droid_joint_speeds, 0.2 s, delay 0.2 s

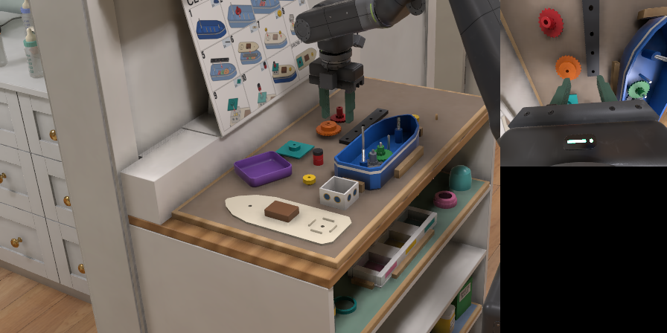R joints 20 43 68 0 70 78, 579 -261 80, 0 0 -100, -99 14 0, 49. Torso joints 366. Base. Camera -49 1303 857, 43 -77 -47, -89 -44 -8

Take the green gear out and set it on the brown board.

[-0.09, -0.46, 0.66, 0.00, -0.20, 0.09, 0.76, 0.000, 0.000, 0.000, 0.00]
